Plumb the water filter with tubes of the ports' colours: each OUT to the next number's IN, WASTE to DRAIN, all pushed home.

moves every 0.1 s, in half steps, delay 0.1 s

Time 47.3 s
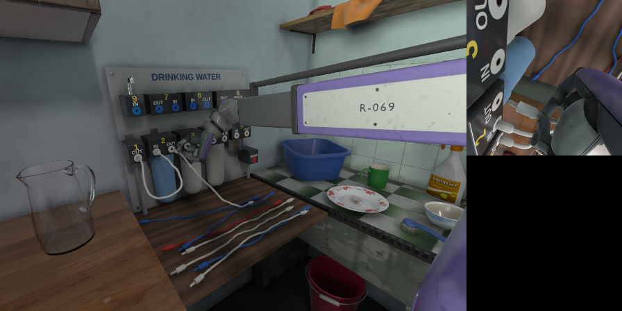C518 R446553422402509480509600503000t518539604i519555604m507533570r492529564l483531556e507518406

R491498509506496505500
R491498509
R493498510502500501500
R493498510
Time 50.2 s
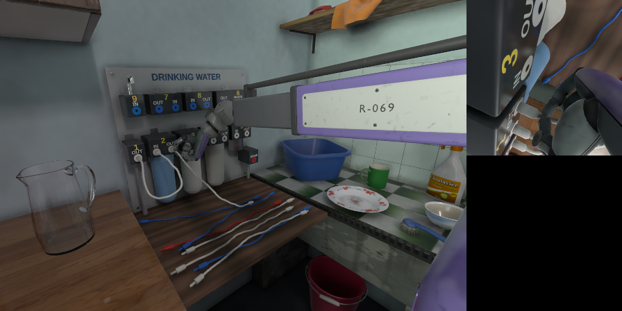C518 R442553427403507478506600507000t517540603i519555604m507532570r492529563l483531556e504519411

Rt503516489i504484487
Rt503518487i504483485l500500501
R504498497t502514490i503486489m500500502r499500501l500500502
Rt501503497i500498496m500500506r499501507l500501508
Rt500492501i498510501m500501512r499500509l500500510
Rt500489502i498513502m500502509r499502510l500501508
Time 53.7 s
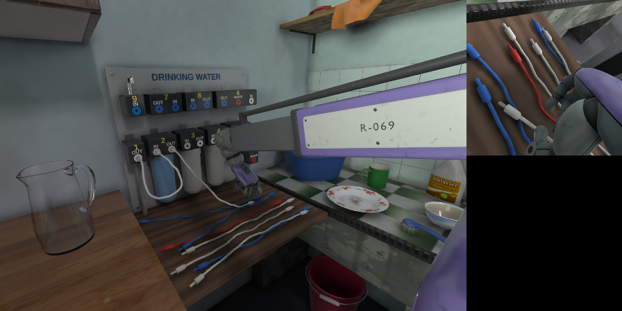C518 R506602434488598518583520448009t517528604i517568605m506536587r491532579l482532570e500542416

hold
hold
hold
hold
hold
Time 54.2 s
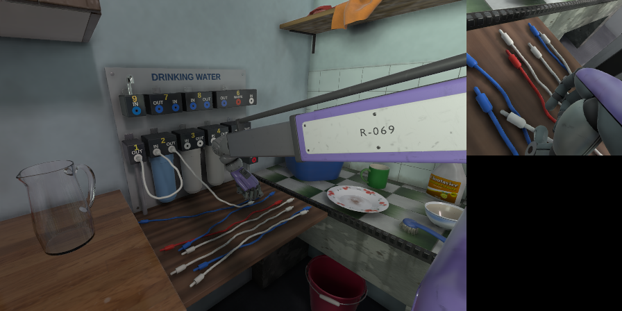C518 R507604435493598519583516446009t517528604i517568605m506536587r491532579l482532570e499544416

R500498500
hold
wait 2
R499514502504508500500t500502500i500497499
R496528503508514497500t500505500i501495499
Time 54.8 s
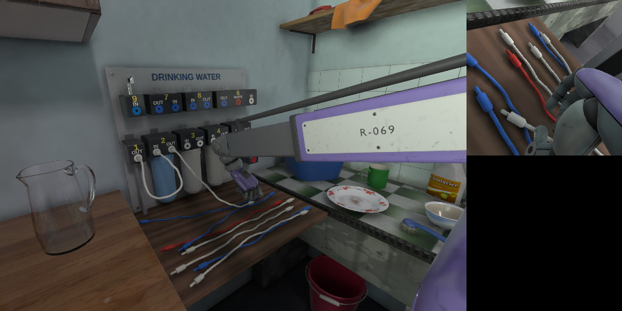C518 R507605435494598520582517445009t517528604i518567605m506536587r491532579l482532570e498545416

R496536505509516495500
R496534505506514496500t500502500i500499500
R498530504504510497500t501503498i501495498m500500499r500499498l500500499
R500524504t500498500i500499500m500501500r500500499l500500501
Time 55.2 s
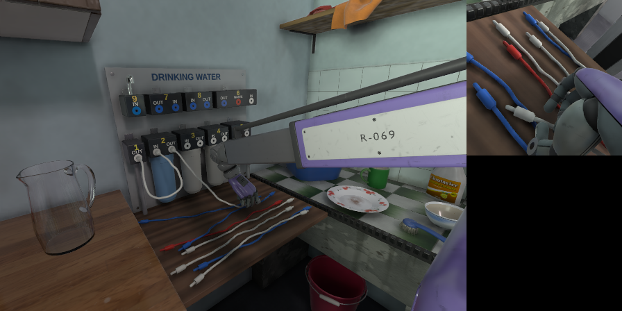C518 R506612436499597525577517438002t518532604i518563604m506536587r491531579l482532570e496552418

R503514504t500501500
Rt500504499i500495498m500499499r500500498l501500500
Rt500501500i500501500m500500501r500500499l500501501
hold
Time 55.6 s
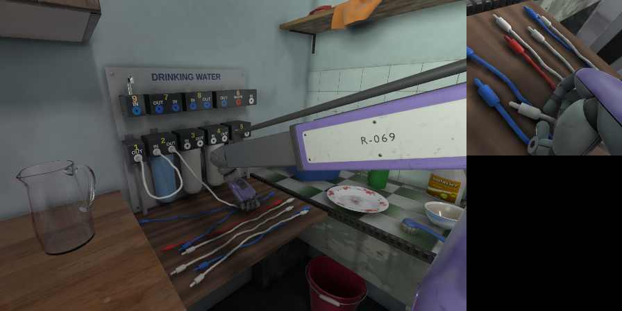C518 R506614437499597525576517438000t518535603i519559603m506536586r491532578l482532570e496554418

Rt500498501
Rt500503501i500496500
Rt500504501i500496500
Rt500504500i500496499
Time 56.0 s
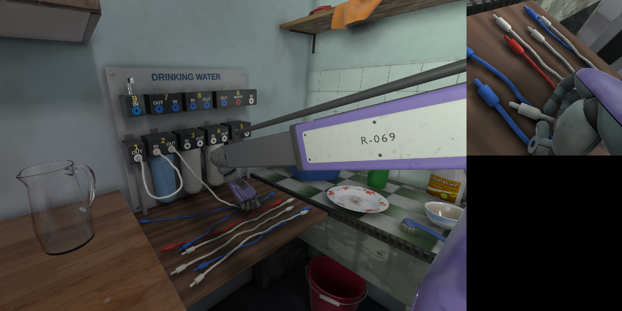C518 R506614437499597525576517438000t518536604i519559604m506537587r491532578l482532570e496554418

Rt500503500i501496499
Rt500502500i501496499
Rt500502500i501496499
Rt500503500i501495499
hold
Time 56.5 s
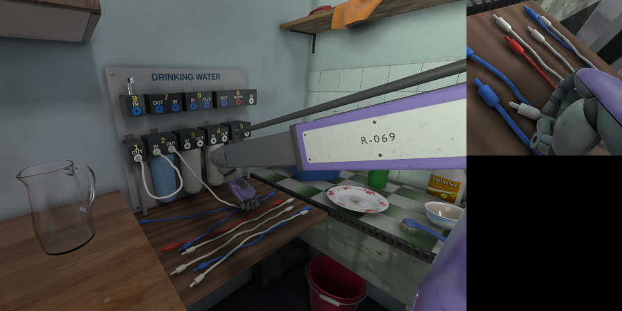C518 R506614437499597525576517438000t518538604i519557604m506537587r491532578l482532570e496554418

Ri500497499
Rt501509494i502490493m500499498r500499498l501500499
Rt502518487i503483485m500498496r500499496l501499496
Rt504524480i506478478m500498496l502499496
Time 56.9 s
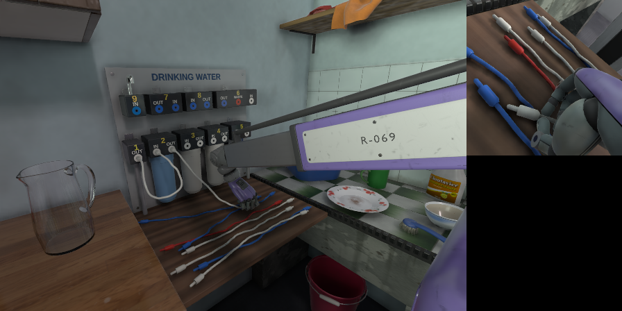C518 R506614437499597525576517438000t518539604i519556604m506536586r491531577l482532570e496554418

Rt503520485i505481483m500498496r500499496l502499496
Rt502516489i504484487m500498496r500499496l502500496
R498490499t501511493i503488492m500498496r500499496l501499496
R496476498498498504500m500499496r500499496l501499496
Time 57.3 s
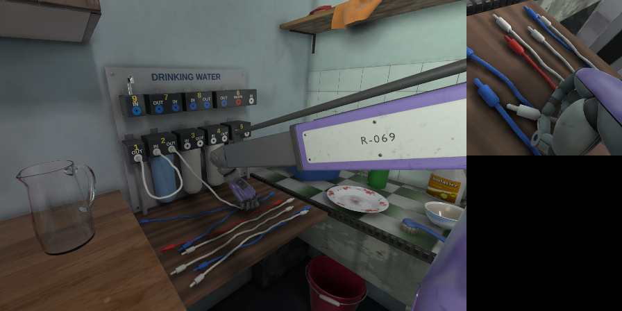C518 R506614437499597525576517438000t518540604i519556604m507534581r492530573l483531564e496554418

R491462496495494511500i503488491m500499496r500499496l501499496
R485452495491490520500m500499496r500499496l501500496
R481450493488488525500m500499496r500499496
R481454493489486528500m500499496r500499496
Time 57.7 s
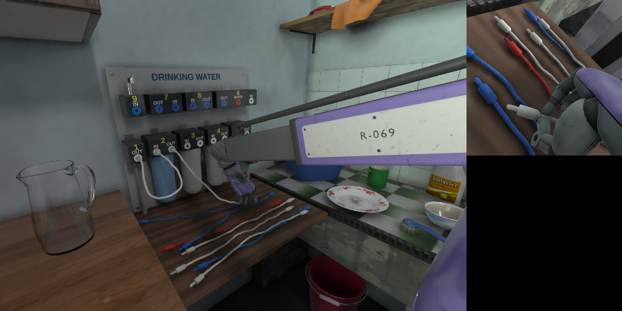C518 R503607436489597521578521441000t518539604i519556604m507532577r492529569l484530559e498544419

R485468495492488521500m500499496r500500496l500501499
R493484497495494511500m500500497
Rm500500497r500500497
Rm500501498r500500497
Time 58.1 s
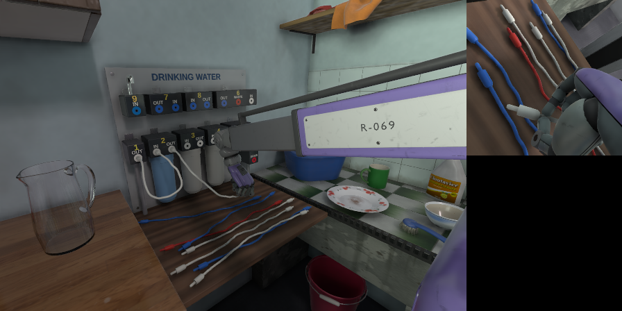C518 R500601435476596514578528444000t518539604i519556604m507532572r492529566l483531557e501540419

Rm500501498
R501496498501500503500
R493484497498496510500
R483468494496490518500
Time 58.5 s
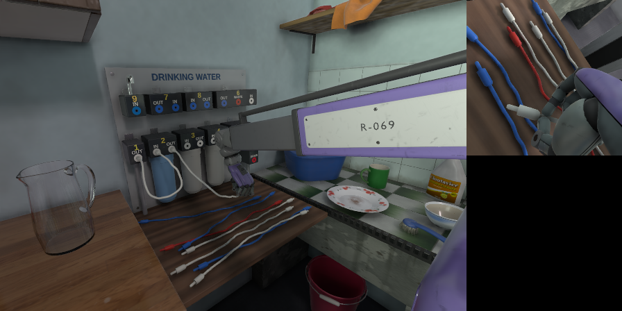C518 R499600435473595514578530445000t518539604i519556604m507533570r492529565l483531557e501538419

R473454492493484530500
R468446489490480540500
R463442489492478545500t501513492i503487490
R461442488495478548500t502515490i504485488
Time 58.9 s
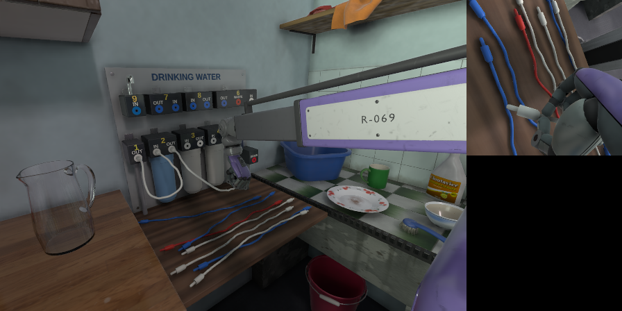C518 R491590432449586503575546453000t518539604i519556604m507533570r492529564l483531557e507529419

R461440488498476552500t502517488i504483486
R460440490499476553500t503519486i505481484
R459440489504478553500t503521484i505480482
R459442489507480552500t503523481i506478479
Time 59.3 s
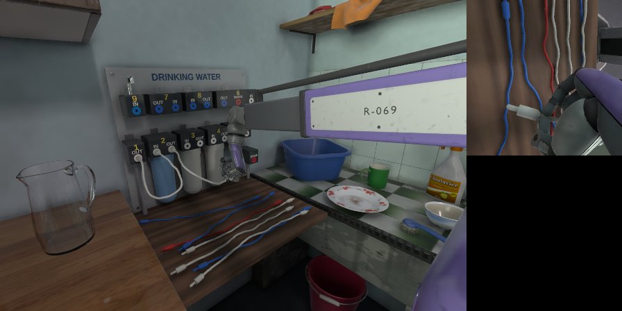C518 R481577430422562492561571464000t518539604i519555604m507533570r492529564l483531557e514522418

R459442489510480553500
R458442491513480552500
R457442493516482552500
R453442496516486552500
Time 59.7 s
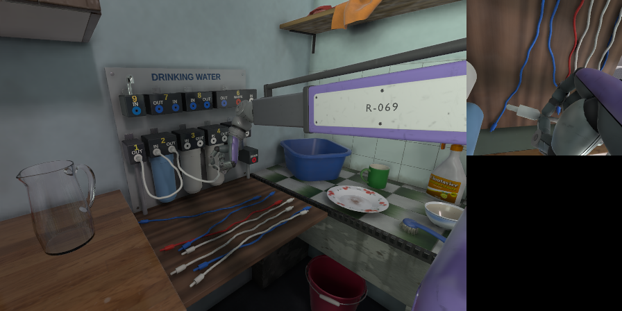C518 R471564428407532484535591479000t518540604i519555604m507533570r492529564l483531557e520519415

R453446500517488548500
R454452505516492541500
R459464512511494527500
R467476518506498516500
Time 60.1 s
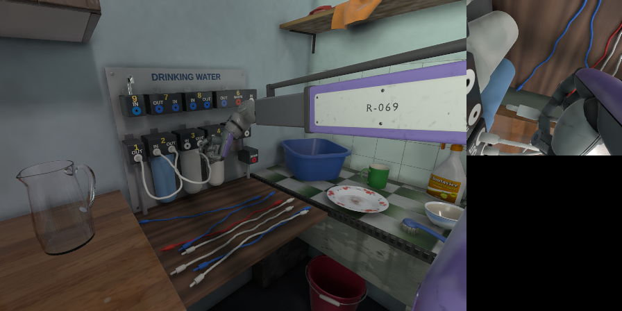C518 R462554429402507480509599490000t518540604i519555604m507533570r492529564l483531557e520519415

R482488514t503522483i505479481
R494494504501500503500t502518487i504483485m500499499r500500497l500500499
R501498498t501513491i503486489m500499498l500500498
Rt501511493i503488491m500499499l500500499
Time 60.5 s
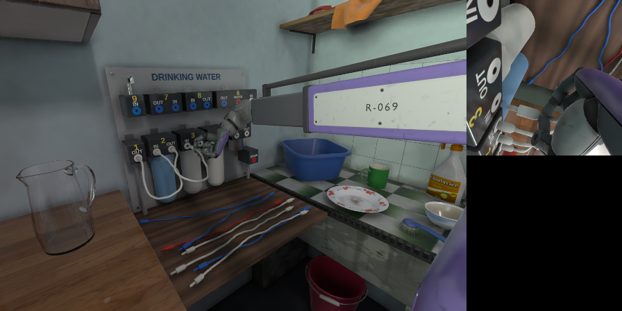C518 R459552431402504479506599491000t518540604i519556604m507532569r492529563l483531555e518519417

Rl501500501
Rm500501501r499500500
Ri503488491
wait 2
R494498508498500499500l500500501
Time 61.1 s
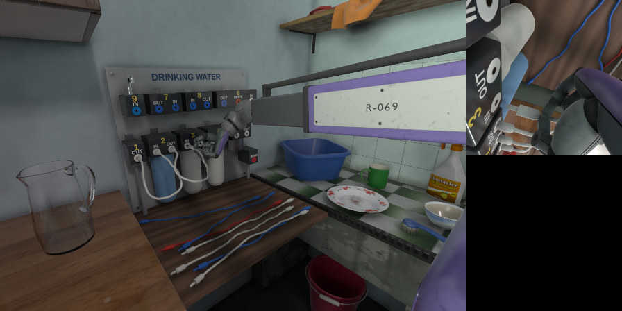C518 R459552431402504479506599491000t518539604i519556604m507532570r492528563l483531556e518519417

R488498516496498498500
R488498516
R491498514l501500501
R492498512
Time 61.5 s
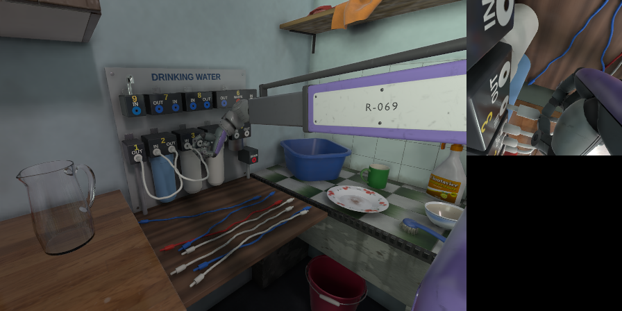C518 R457552433403505478507599490000t518539604i519556604m507532570r492528563l482531556e515519421

R491498514
R491498514t501513492i503487490
R488500516t502515490i504485488
R488500516t502517488i504483486
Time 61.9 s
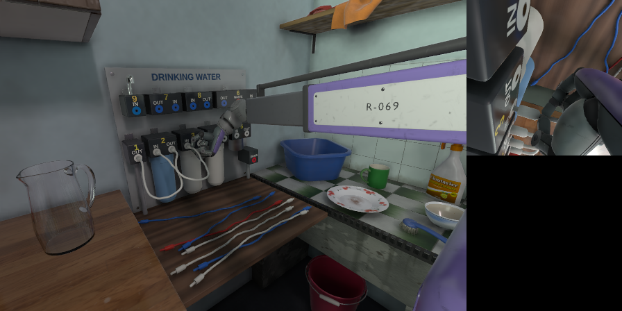C518 R455552435403505478507599490000t518540604i519556604m507532570r492528564l483531556e513519424

R487502518t504519486i505482484
R490502517t504521485i505480483
Rt505523482i506479480
Ri506479481
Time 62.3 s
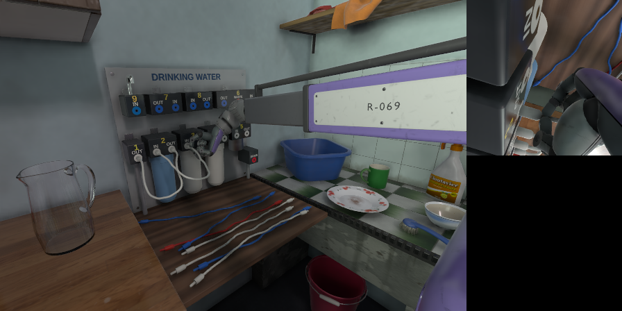C518 R454552437403505478507599490000t516540603i519555603m507532570r492528564l483531556e512520425

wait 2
R501500503
R505500498
R506498496
hold
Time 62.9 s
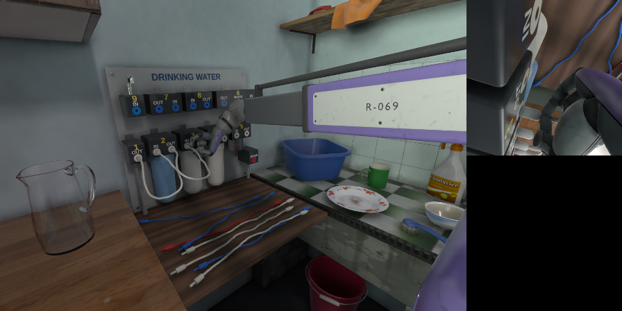C518 R454553437402505478507599490000t516540603i519555603m507532570r492528564l483531556e513519424

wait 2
Rt504520484i505481483m500500502r500501500l500500502
Rt503509493i502492493m500500506r500500503l501499505
Rt501495500i499507500m500502513r500501508l500499509
Rt501489501i498512502m500502509r500501508l500501509
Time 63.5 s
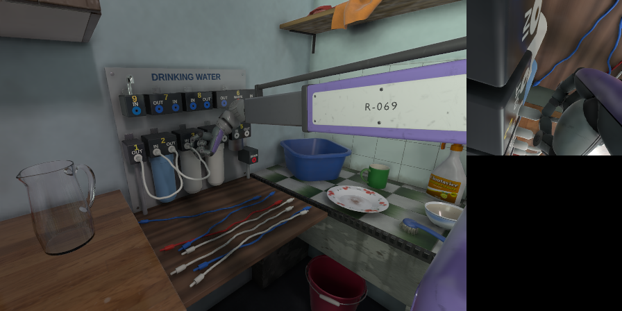C518 R454552437403505478507599490000t516540603i519555603m507532573r492528566l483530558e513519424

Rt502487502i498514502m500502506r500501506l500501507
Rt501490502i499509502m499501503r500501505l500501504
Rt500496500i500503500m499501503r499502506
Rt500500499i500499500m500501503r499503507l500501502
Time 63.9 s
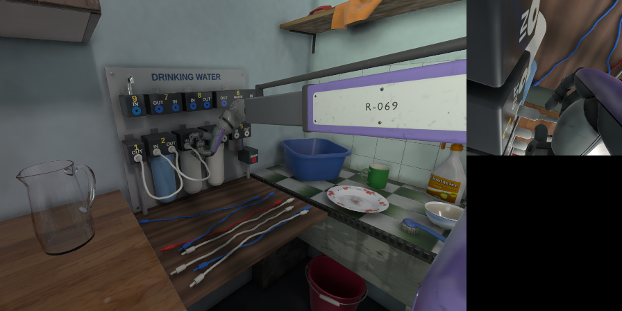C518 R455552437403505478507599490009t518527605i518569605m506535582r492530575l482531566e513519424

R501498498m500501503r499503507l500501504
Rt500501500m500501503
R513498501r500502502
R531496506m500501502r500501500
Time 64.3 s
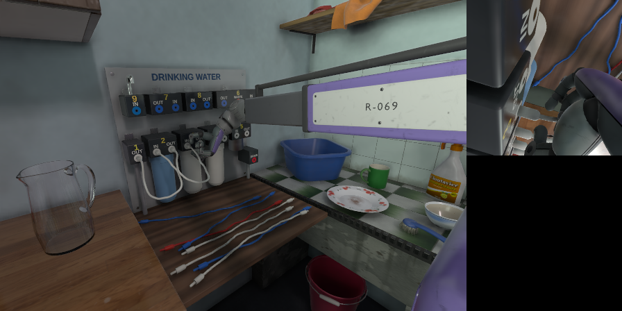C518 R455553437403505478507599490009t518528604i518567605m506536586r491532582l482532570e514519424

R551500504497500492500r500500499
R564510501492504479500r500499498
R571522496487508467500r500498497
R578532490485510457500
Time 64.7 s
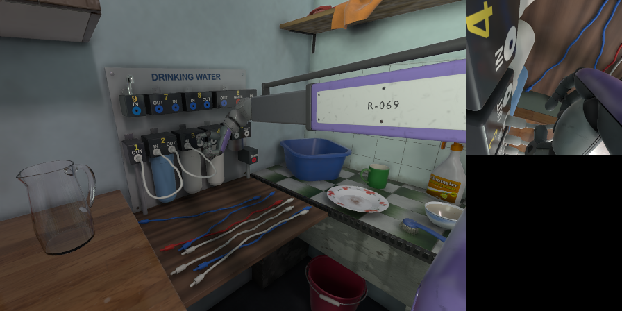C518 R465554438403513480516598486009t518528604i518567605m506536587r491533581l482532571e521517425

R578540484485512451500r500499498
R577544481486514449500
R576544480488516450500
R577546481489518448500
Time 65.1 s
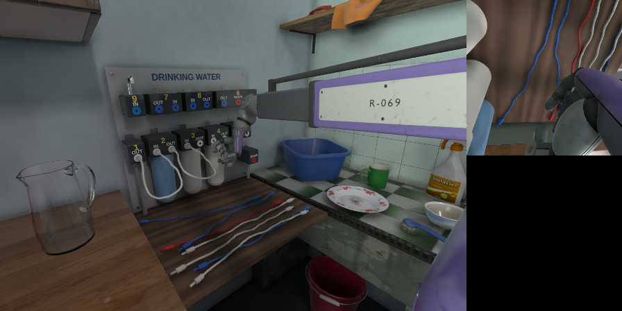C518 R481564435411543486545585473009t518528604i518567605m506536587r491532579l482532570e524516422

R576546480492518447500
R574548479495518449500
R574548479498518448500
R574548479500518449500
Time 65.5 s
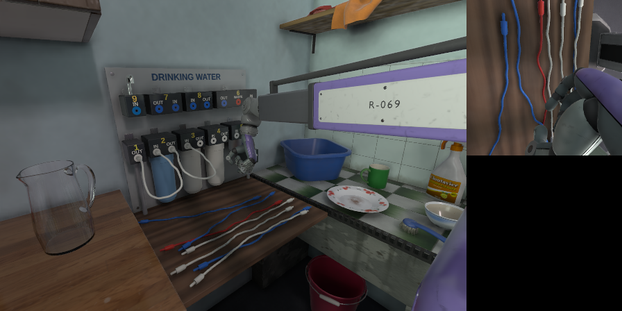C518 R498575431430571493567564462009t518528604i518567605m506536587r491532579l482532570e523519418

R571548480502520448500
R571550480504520449500
R571552480507520448500
R573552481511520448500
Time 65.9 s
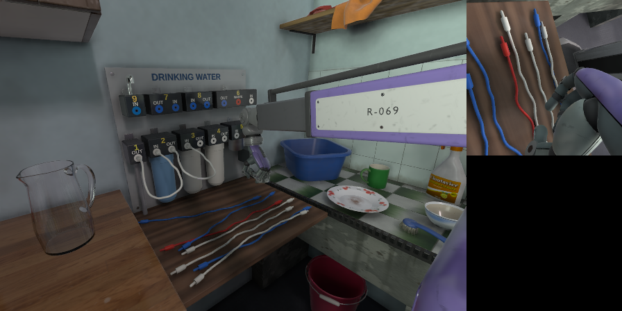C518 R514586428458591503579538453009t518528604i518567605m506536587r491532579l482532570e521527413

R571552480513520449500
R571554480515518450500
R565552484518518453500
R557550487519516456500
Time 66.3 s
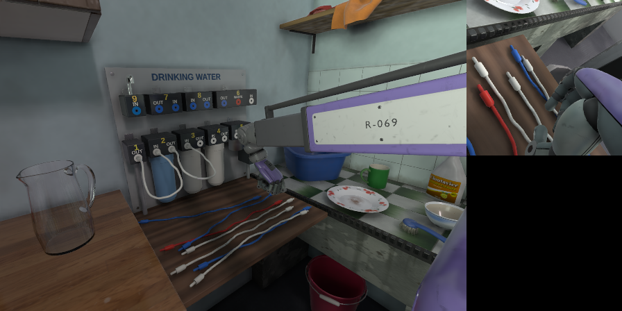C518 R529598425493599515582514444009t518528604i518567605m506536587r491532579l482532570e519540407

R546544491518512462500
R534538494514508471500
R520524496509506482500
hold
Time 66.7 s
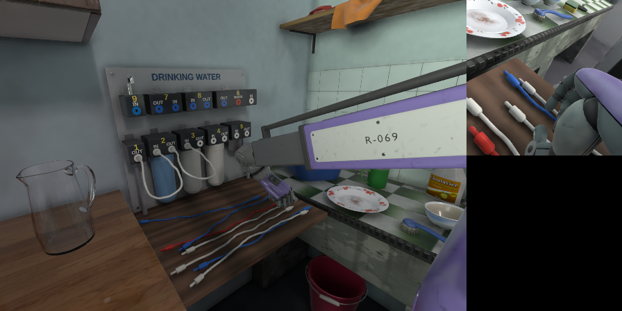C518 R539606423518595526579502439009t518528604i518567605m506536587r491532579l482532570e517551404

hold
hold
R501516503501500498500t500503500i501497500
R504532506504500495500t500502499i500497499
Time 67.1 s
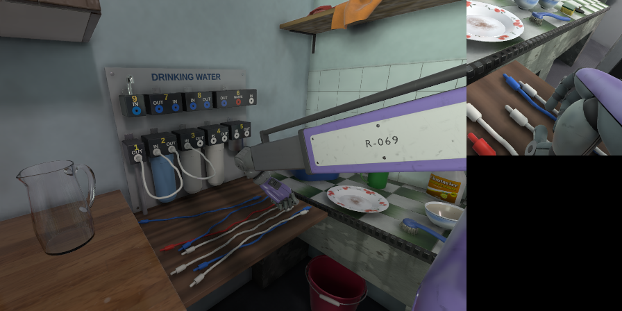C518 R539607423520594526578501438009t518528604i518567605m506536587r491532579l482532570e517553404

R503538508504500495500t501510495i502490495m500499497r501499496l501500498
R504532506504500495500t500502500i500498500m499500500r500500499l500501500
R505528504t500502499i500497499m500500499r500500499
R506520505t500508497i501491496m500499497r500499496l500500499
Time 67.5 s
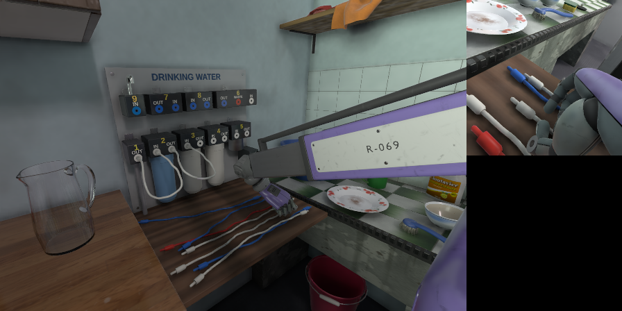C518 R540615425524593529578500438000t518534602i519561603m506536586r491531578l482532569e516561405

R505510504t499499501i499501501m500500501r500499500l500500501
Ri499503502r500500501
Rr500500501
Rt499496502
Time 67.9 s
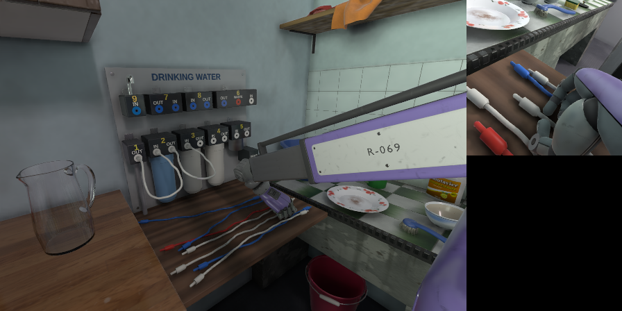C518 R540616426523593530578500438000t518535603i519561604m506536586r491531578l482532570e516561405

Rt499496502
Rt500502501i501497499
Rt500503501i501495499
hold
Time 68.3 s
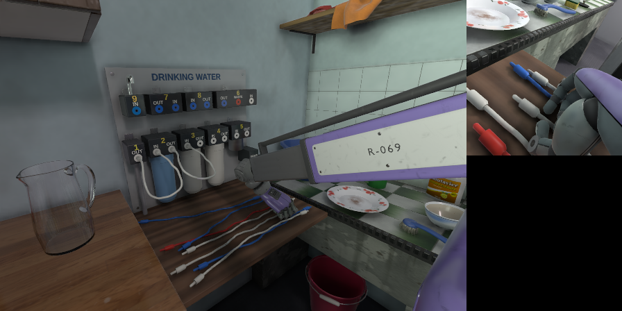C518 R541616426523593530578501438000t518535604i519560604m506536587r491531578l482532570e516561405

Rt499504500i500496499
Ri500496499
Ri500496499
Rt500504499i501496499
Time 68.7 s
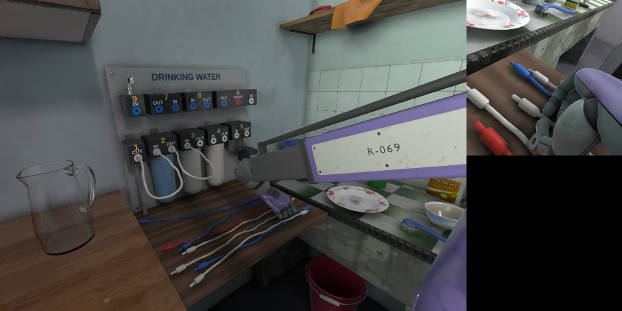C518 R540616426523593530578500438000t518536605i519556603m506536587r491531578l482532570e516561405

Rt500505499i501495498
Rt500500499
Rt499501499i500499499
Rt501510494i502491493m500500498r500500497l501500499
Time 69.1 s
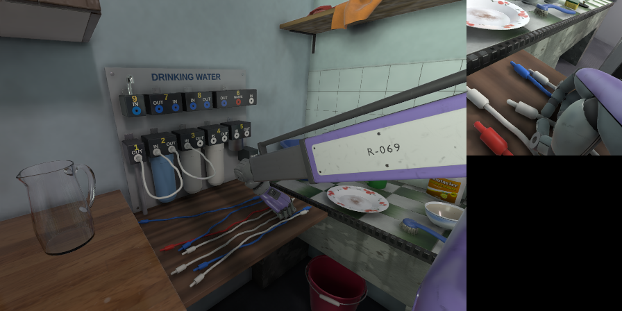C518 R540616426523593530578500438000t518537604i520554603m506536587r491531578l482532570e516561405

Rt502520488i504484487m500498496r500499496l501499496
Rt503525482i505480481m500498496r500499496l502499496
Rm500498496r500499496l502499496
Rm501498496r500499496l502500496
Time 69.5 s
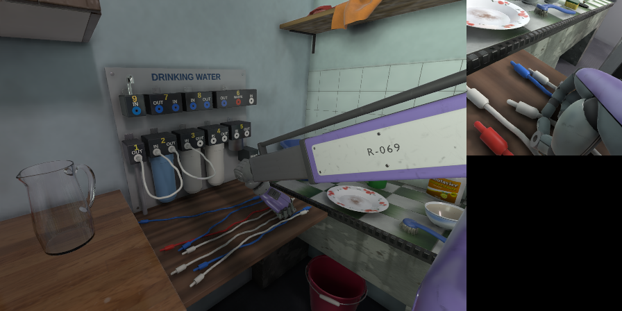C518 R540617426523593529578500438000t518539603i520553602m506534583r491530575l483531566e516562405

Rm501499496r500499496l501499496
R501494498i505480481m500499496r500499496l501499496
R498484499m500499496r500499496l500499496
R495474502496500505500t503522483i505481482m500499496r500499496
